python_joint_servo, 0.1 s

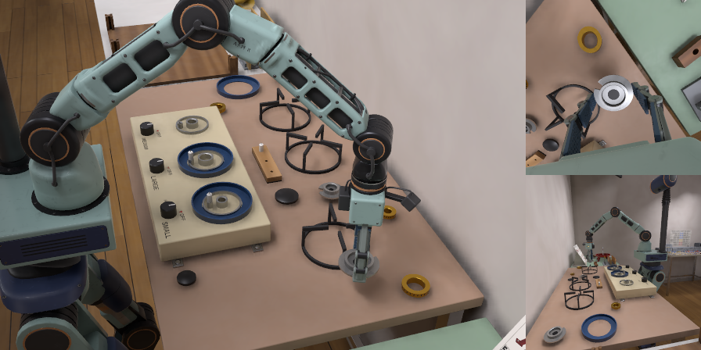R joints 17 46 -9 84 8 50 -5, 563 -222 99, 1 0 -100, -39 -92 0, 80. Torso joints 398. Base. Camera 125 -1054 966, 22 78 -59, 96 -27 0
arm.servo_j([0.297, 0.809, -0.150, 1.465, 0.144, 0.866, -0.088])
arm.gripper.move(0.080)
torso.move(0.398)
base.move(0.000, 0.000, 0.000)

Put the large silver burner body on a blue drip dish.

arm.servo_j([0.266, 0.688, -0.090, 1.611, 0.076, 0.844, -0.258])
arm.gripper.move(0.070)
